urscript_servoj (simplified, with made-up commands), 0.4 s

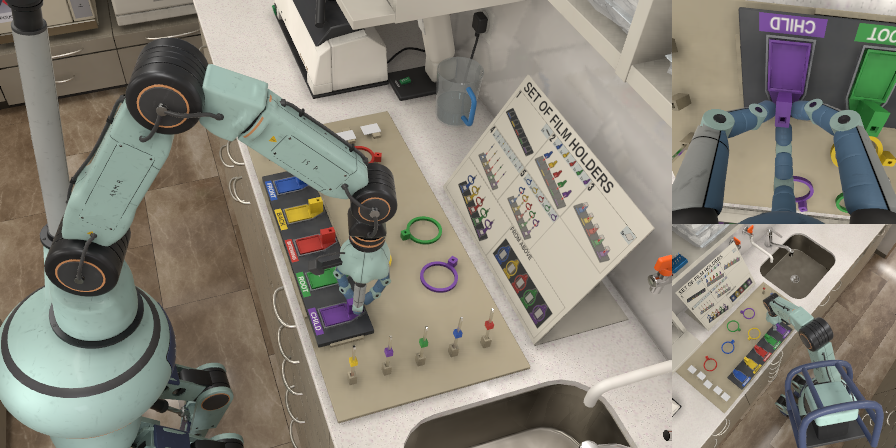R joints 17 16 107 -2 52 -81, 397 -147 49, -9 -6 -99, 42 90 -9, 15, tips 0 -17 147, 14 8 146, -12 7 145. Torso joints 225. Base. Camera 145 -868 1086, 19 65 -74, 96 -29 -1
servoj([0.3000, 0.2715, 1.8657, -0.0401, 0.9150, -1.4069])
rq_move(228)
set_thumb([0.000, -0.017, 0.147])
set_index([0.014, 0.008, 0.146])
set_middle([-0.012, 0.007, 0.145])
set_torso([0.225])
set_base([0.000, 0.000, 0.0000])

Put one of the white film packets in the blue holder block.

servoj([0.3003, 0.2706, 1.8662, -0.0399, 0.9154, -1.4077])
rq_move(210)
set_thumb([0.000, -0.020, 0.147])
set_index([0.018, 0.010, 0.146])
set_middle([-0.018, 0.010, 0.146])
